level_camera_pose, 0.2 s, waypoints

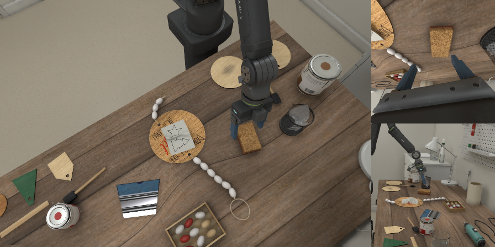R 162 706 255, 2 93 -36, 90 14 41, 88. Camera 811, -4 93 37, 100 5 0
R540677314502593464590514541088

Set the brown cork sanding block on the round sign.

R544683313508592462596503526088
